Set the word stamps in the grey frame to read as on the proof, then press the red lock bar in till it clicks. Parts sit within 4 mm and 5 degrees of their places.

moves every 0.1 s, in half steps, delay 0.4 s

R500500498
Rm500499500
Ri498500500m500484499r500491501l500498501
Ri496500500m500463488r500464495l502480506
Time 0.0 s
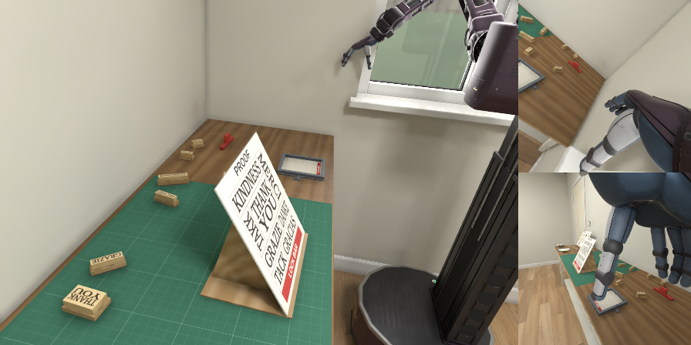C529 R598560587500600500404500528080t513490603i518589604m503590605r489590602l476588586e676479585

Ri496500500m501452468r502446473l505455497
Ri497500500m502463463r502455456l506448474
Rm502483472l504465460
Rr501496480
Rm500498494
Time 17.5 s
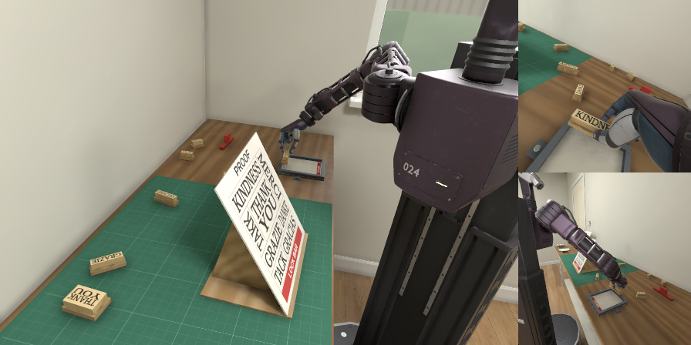C529 R531624520493594467402500522004t512528605i513553605m505537556r492535549l482534545e593540497

R498518497500498500500
R498520497
R499518496t501505498
R500514497
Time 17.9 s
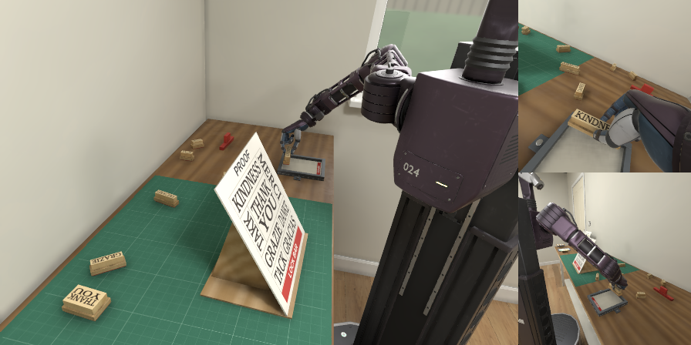C529 R532625521494593463402501519004t512528605i513553605m505537556r492535549l482534545e592542498

R498512497
R494510495
R493508493
R495506493t500504499i500496499
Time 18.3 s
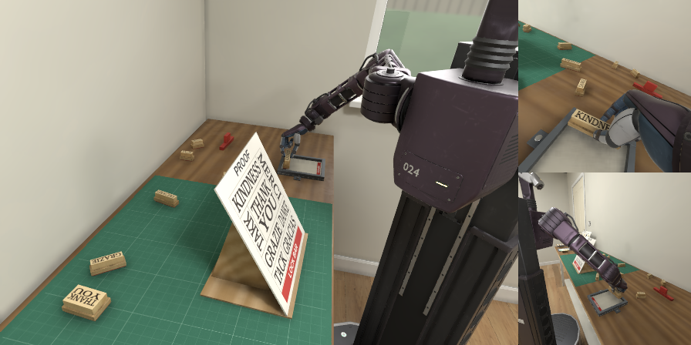C529 R532629521494593463402501518004t512528605i513553605m505537556r492535549l482534545e591546498

Rt500501500i500499500
Rt500499500i500501500
Rt499498500i500502500
Rt500499500i500502500
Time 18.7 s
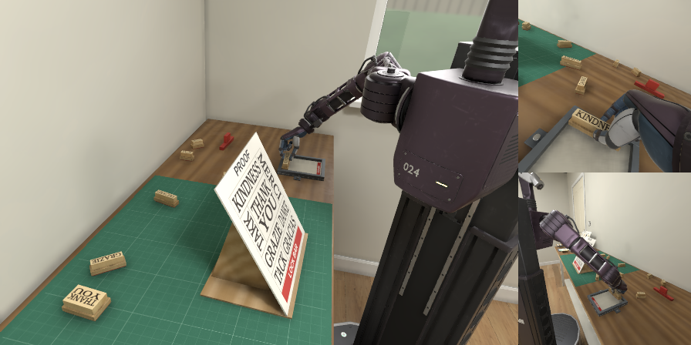C529 R531632520494593463402501518004t513528604i513553605m505537556r492535549l482534545e591547498

Rt500499500
Ri500499500
Ri500499500
hold
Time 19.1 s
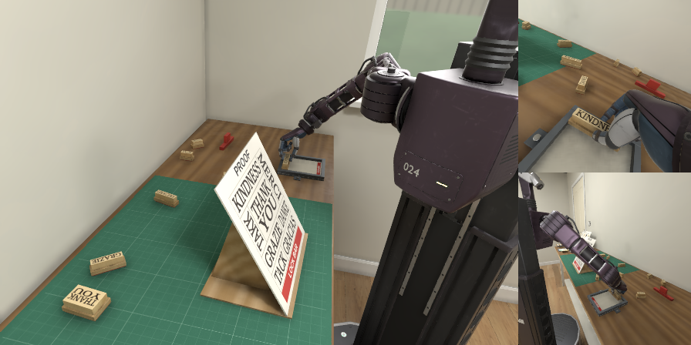C529 R531632520494593463402501518007t513526604i513554605m505537556r492535549l482534545e590548498

hold
R498492497
R498484497
R500472497
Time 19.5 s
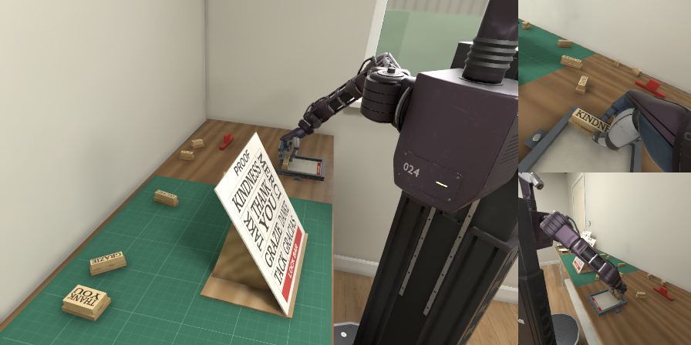C529 R531632520494593463402501518008t513525604i513554605m505537556r492535549l482534545e590548498

R499466498t500494500i500505500m500500501r500500501
R492468503506494501500t500493500i500507500m500499503r500499502l500500501
R483476510513484498500t500493500m500500504r500499504
R466484524526466499500m500500504r500499504l500500501
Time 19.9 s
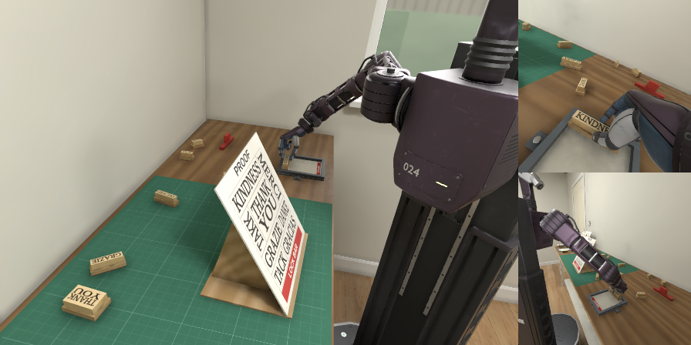C529 R531630520494593463402501518008t513525604i513554605m505537556r492535549l482534545e590546498

R452488536537452501500m500501503r500500504l500500501
R440492547547438504500m500500502r500500502l500500501
R435496551552432507500l500500501
R434498552552430515500m500500501r500500501l500500501
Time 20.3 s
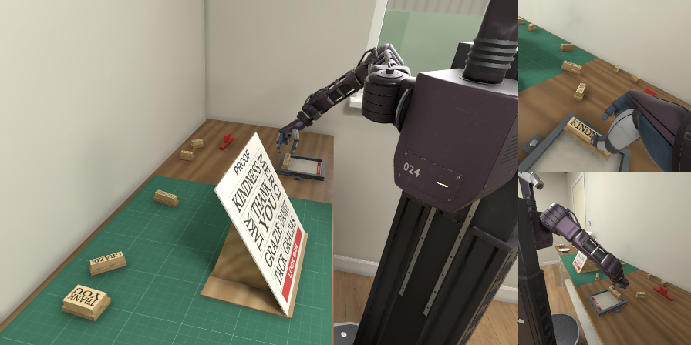C529 R529625522497595468401500511017t513518604i513561605m505536559r492534552l482534546e590542498

R437500552549432521500l500500501
R446502548543440523500l500500501
R456504541535450522500l501499502
R471506528524464517500l501499502
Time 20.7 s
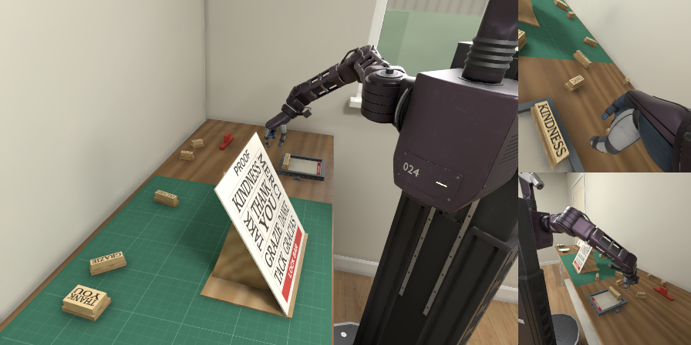C529 R518624532500600499405500470019t513517604i513561605m505536562r492534555l482534547e578543501

R480506517515476511500
R489504505507488507500
hold
hold
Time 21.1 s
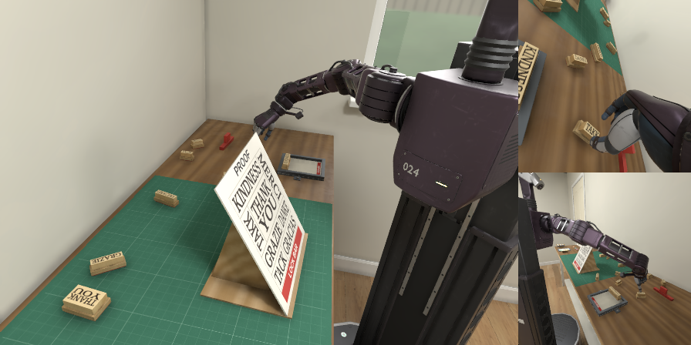C529 R507625543482596522423500436019t513517604i513561605m505537562r492534556l482533549e568554502

hold
hold
hold
hold
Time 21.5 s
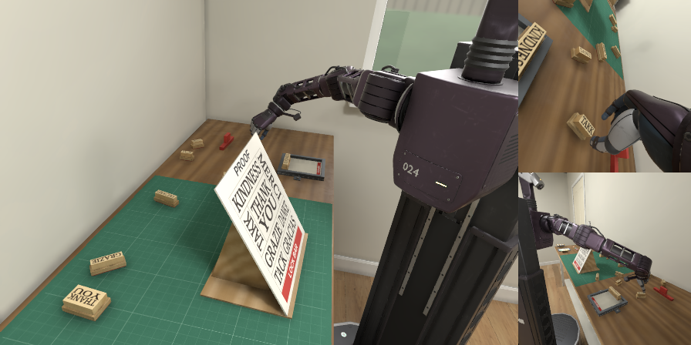C529 R505626544476594524429500430019t513517604i513561605m505537562r492534556l482533550e564558501

R501498494
hold
hold
hold
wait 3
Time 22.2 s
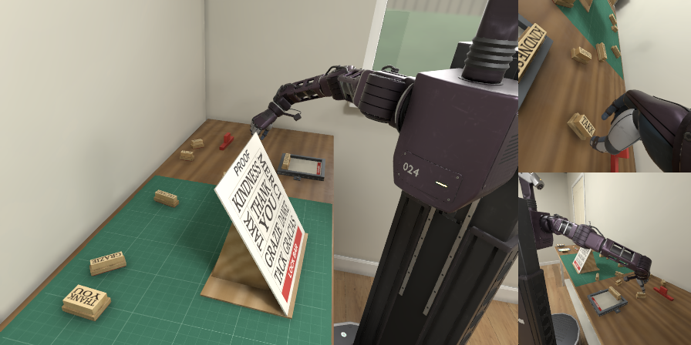C529 R505626544476594524429500430019t513517604i513561605m505537562r492534556l482533550e564558501

R500510493
R497524490t500501500
R499532491t500506499i500495499m500500499r500500499l500500499
R498532494t500505500i500496500m500500501r499500500l500500501
R499526496i500496500
R499518496t500499500i500501500m500500501l500500501
Rt500505499i500495499m500500498r500500499l500500499
R500500497t500499500i499500500m500500499r501500500l500500499
